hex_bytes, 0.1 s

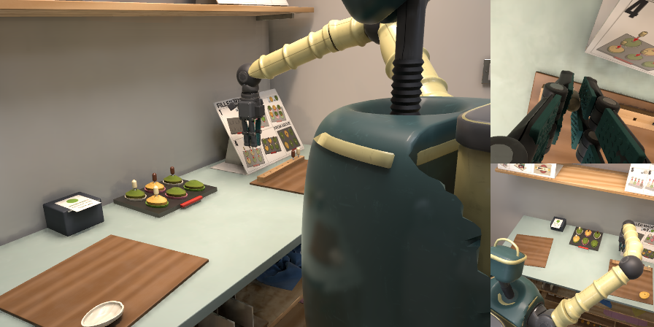R 8 372 1496, 0 100 0, 58 0 81, 10. Base. Camera 514, -1 29 96, 100 5 0

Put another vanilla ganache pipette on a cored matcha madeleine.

87E6B18027FA7FC80FEDA800800800
